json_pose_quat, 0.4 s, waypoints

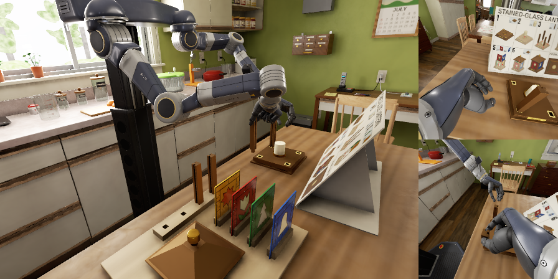R 500 -1 174, -55 15 -82, 28 96 -1, 4, tips 15 31 124, 16 58 125, 6 44 69, -9 40 62, -18 35 59. L 551 244 98, 15 -66 -73, -97 -22 0, 16, tips 15 -31 124, 21 -62 126, 4 -62 125, -12 -63 122, -28 -65 109. Base. Camera 751 -760 439, -46 80 -39, 87 49 -5
{"right": {"position": [0.500, -0.001, 0.174], "rotation": [0.295, -0.139, -0.944, -0.038], "gripper": 0.004, "thumb": [0.015, 0.031, 0.124], "index": [0.016, 0.058, 0.125], "middle": [0.006, 0.044, 0.069], "ring": [-0.009, 0.040, 0.062], "little": [-0.018, 0.035, 0.059]}, "left": {"position": [0.551, 0.244, 0.098], "rotation": [0.230, 0.728, -0.580, 0.284], "gripper": 0.016, "thumb": [0.015, -0.031, 0.124], "index": [0.021, -0.062, 0.126], "middle": [0.004, -0.062, 0.125], "ring": [-0.012, -0.063, 0.122], "little": [-0.028, -0.065, 0.109]}, "base": [0.000, 0.000, 0.000]}

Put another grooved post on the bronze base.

{"right": {"position": [0.518, 0.025, 0.159], "rotation": [0.294, -0.089, -0.951, -0.025], "gripper": 0.000, "thumb": [0.019, 0.059, 0.113], "index": [0.021, 0.033, 0.113], "ring": [-0.010, 0.040, 0.061], "little": [-0.018, 0.036, 0.059]}, "left": {"position": [0.551, 0.245, 0.098]}}
